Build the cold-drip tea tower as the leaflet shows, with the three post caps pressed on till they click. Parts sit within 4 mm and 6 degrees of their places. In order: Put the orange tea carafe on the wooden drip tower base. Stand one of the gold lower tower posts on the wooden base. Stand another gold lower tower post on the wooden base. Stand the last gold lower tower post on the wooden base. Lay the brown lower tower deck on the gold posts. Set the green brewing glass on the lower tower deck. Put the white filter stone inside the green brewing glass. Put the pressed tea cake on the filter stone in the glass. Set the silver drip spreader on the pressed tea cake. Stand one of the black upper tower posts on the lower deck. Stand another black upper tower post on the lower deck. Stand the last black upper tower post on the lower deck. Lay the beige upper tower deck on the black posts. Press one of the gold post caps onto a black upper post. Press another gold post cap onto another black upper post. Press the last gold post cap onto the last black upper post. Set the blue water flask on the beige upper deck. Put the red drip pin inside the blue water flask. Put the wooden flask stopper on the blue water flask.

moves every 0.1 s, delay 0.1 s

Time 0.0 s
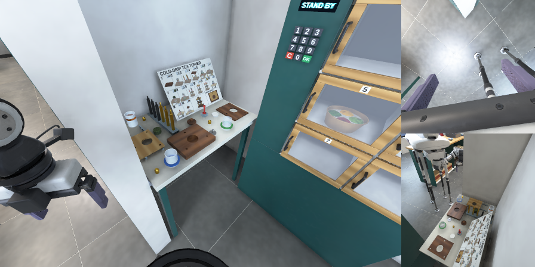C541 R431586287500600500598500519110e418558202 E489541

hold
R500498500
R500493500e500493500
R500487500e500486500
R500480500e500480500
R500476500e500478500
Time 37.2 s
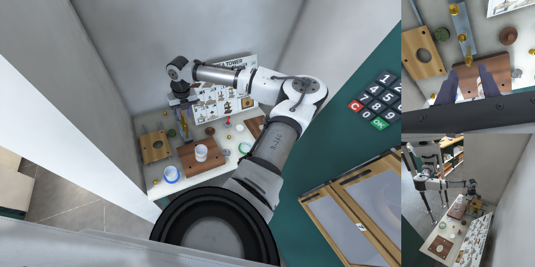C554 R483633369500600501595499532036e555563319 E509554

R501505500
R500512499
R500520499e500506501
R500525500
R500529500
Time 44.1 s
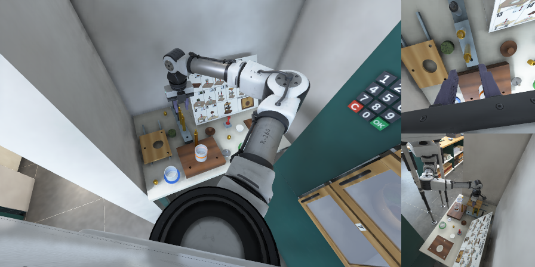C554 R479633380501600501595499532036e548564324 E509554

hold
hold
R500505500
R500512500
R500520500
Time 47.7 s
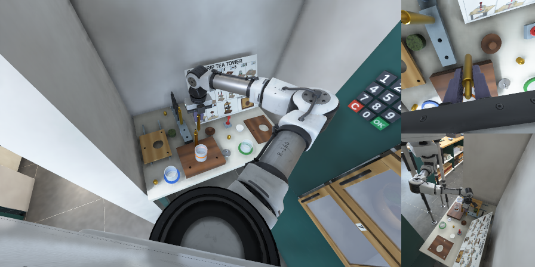C554 R501644373500600501595499532017e562568313 E509554

R538499460e533491458
R529498453e529492458
R521499449e526491457
R516499448
R513502451
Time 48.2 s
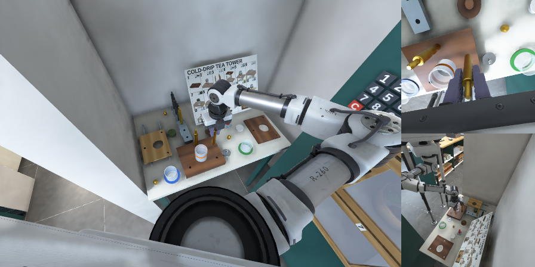C554 R517643349501600501595499532017e579564291 E509554

R508506466
R504510482
R501508493
hold
hold
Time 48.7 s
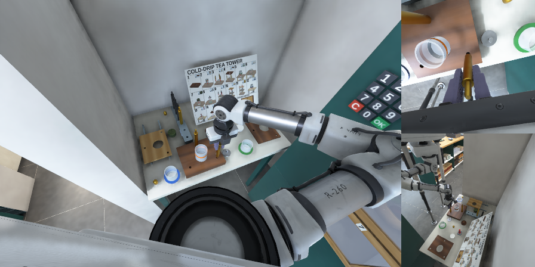C554 R520646336500600501595499532017e584564279 E509554

hold
R500502501
R500505501
R500507501
R500507500
R500508500e499501503
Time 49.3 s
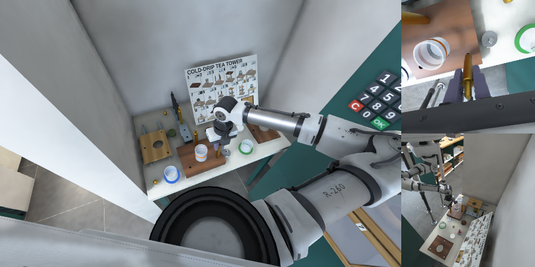C554 R520648337500600501595499532017e584565280 E509554

R500510500
R500509500
R500506500
hold
hold
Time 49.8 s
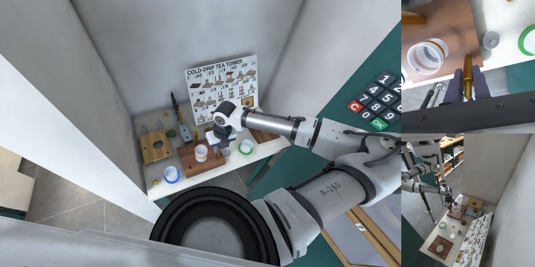C554 R520653337500600500595499532017e584567281 E509554

R500501500501500500514
R500501500501500500513
R500501500500500500500
hold
hold
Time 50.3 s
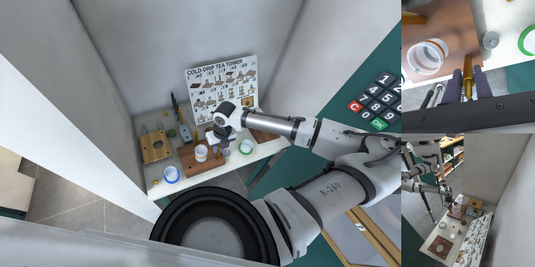C554 R520653337501600501595499532028e584568281 E509554

hold
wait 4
R500496500
R500490500
R500482500
R500476500
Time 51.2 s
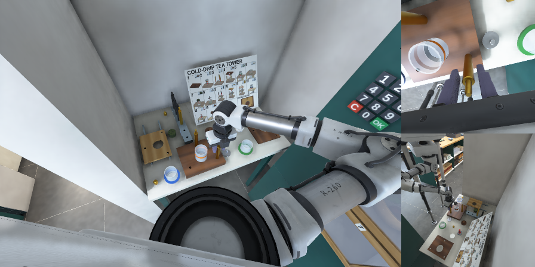C554 R520651337501600501595499532030e584567280 E509554

R500469500e499480494
R500465501500500500506
R494470507
R487479515
R478489527
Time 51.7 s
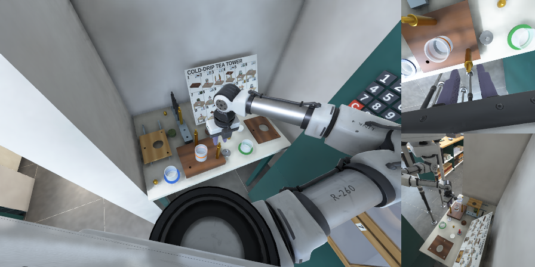C554 R519635338500600501595499532030e584558279 E509554

R470495535
R466498539e474501547
R466498540e471500545
R466497540e469502542
R466498540e468505539
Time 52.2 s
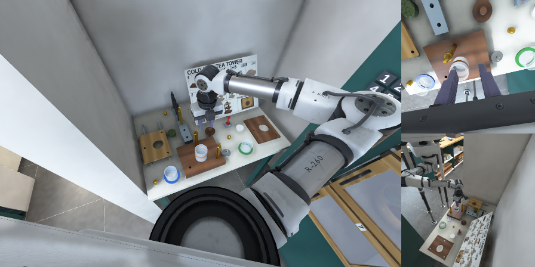C554 R504632356501600501595499532036e572558300 E509554

R466498540e466505537
R466498539e463504535
R466498539e462505532
R466498539e460506530
R468500538e461507526
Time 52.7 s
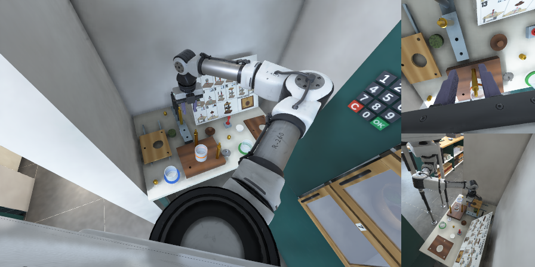C554 R487631377501600501595499532036e553560319 E509554

R472502534e464509522
R481506523e474508515
R490509512e486506508
R497508505
hold
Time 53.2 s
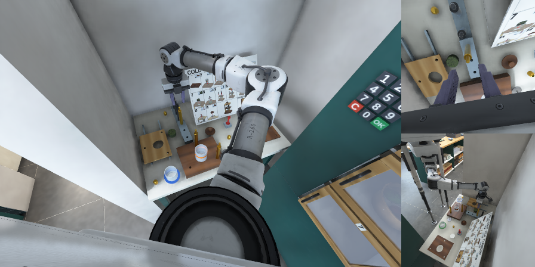C554 R475632392501600501595499532036e538564329 E509554

R500500500500500500500
hold
R500501500
R500505501
R500511501
R500519500
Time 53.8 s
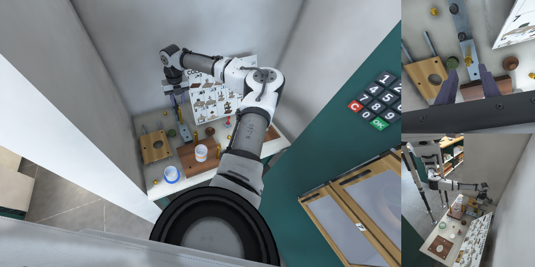C554 R474635393501600501595499532036e537565330 E509554

R500526500
R500530500e498513502
R501530501e499514501
R501526500e499512501
R500521500
